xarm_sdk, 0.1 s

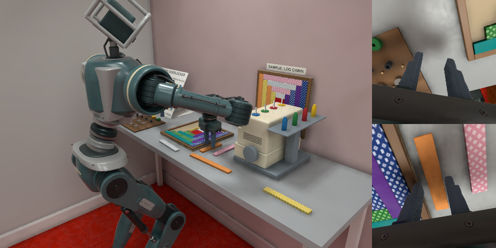R 376 -178 30, 2 1 -100, -4 -100 -1, 34. L 355 186 92, 0 0 -100, -54 -84 0, 34. Base. Camera -466 -1073 610, 57 73 -36, 78 -63 -3
right.set_servo_cartesian([375.9, -177.9, 29.5, -179.4, -0.8, -2.1])
right.set_gripper_position(260)
left.set_servo_cartesian([355.2, 186.0, 91.9, 179.9, -0.3, -32.8])
left.set_gripper_position(265)
base.move(0.0, 0.0, 0.0)

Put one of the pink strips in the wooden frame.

right.set_servo_cartesian([372.9, -177.8, 28.1, -180.4, -0.3, -2.0])
right.set_gripper_position(265)
left.set_servo_cartesian([356.1, 185.9, 92.2, 179.9, -0.2, -32.8])
base.move(0.0, 0.1, 0.0)
